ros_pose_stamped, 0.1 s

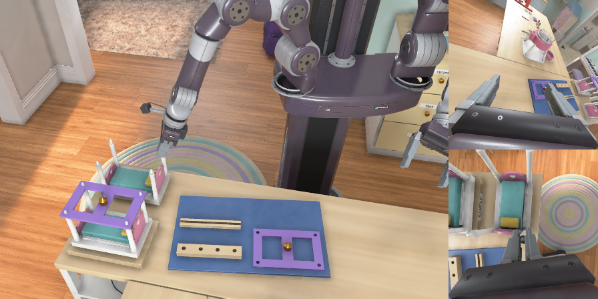R 174 -599 136, -1 -38 -93, -100 4 0, 13. L 450 69 268, 67 -52 -53, -41 -85 32, 94. Base. Camera 1100 -484 1007, -72 6 -69, 8 100 0
right_pose: {position: {x: 0.1744, y: -0.5989, z: 0.1361}, orientation: {x: 0.679, y: -0.708, z: 0.134, w: 0.138}}
right_gripper: {position: 0.0131}
left_pose: {position: {x: 0.4495, y: 0.0692, z: 0.2678}, orientation: {x: 0.867, y: -0.118, z: 0.418, w: 0.244}}
left_gripper: {position: 0.0940}
base: {forward: 0.0000, left: 0.0000, turn_left: 0.000}

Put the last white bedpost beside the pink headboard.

right_pose: {position: {x: 0.1748, y: -0.5992, z: 0.1325}, orientation: {x: 0.680, y: -0.708, z: 0.134, w: 0.138}}
right_gripper: {position: 0.0003}
base: {forward: 0.0000, left: -0.0001, turn_left: 0.000}
